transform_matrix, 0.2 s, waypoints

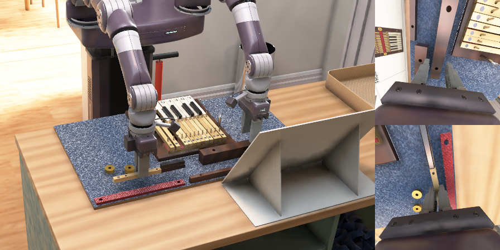R 627 -213 914, 3 0 -100, 100 0 3, 11. L 595 139 941, -1 0 -100, -100 1 1, 40. Base. Camera 1899 -732 1919, -76 39 -53, 42 91 6
right matrix: 0.001 0.999 0.032 0.627 1.000 -0.001 0.003 -0.213 0.003 0.032 -0.999 0.914; gripper: 0.011
left matrix: -0.006 -1.000 -0.011 0.595 -1.000 0.006 0.004 0.139 -0.004 0.011 -1.000 0.941; gripper: 0.040
base: 0.000 0.000 0.000

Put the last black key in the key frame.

right matrix: -0.039 0.999 0.033 0.616 0.999 0.038 0.005 -0.205 0.003 0.033 -0.999 0.959; gripper: 0.000
left matrix: -0.006 -1.000 -0.011 0.595 -1.000 0.006 0.003 0.139 -0.003 0.011 -1.000 0.941
